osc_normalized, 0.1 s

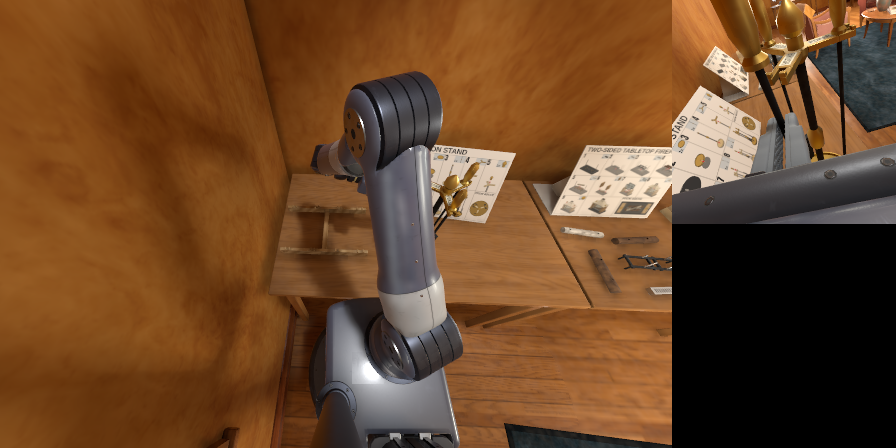R 439 -32 366, -16 -95 -26, -99 17 1, 6. Base. Head 0 57. Camera 11 154 835, 54 0 -84, 0 -100 0

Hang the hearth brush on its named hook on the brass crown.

[-0.005, -0.038, -0.023, 0.000, 0.000, 0.000, 0.99, 0.000, 0.000, 0.000, 0.000, 0.000]
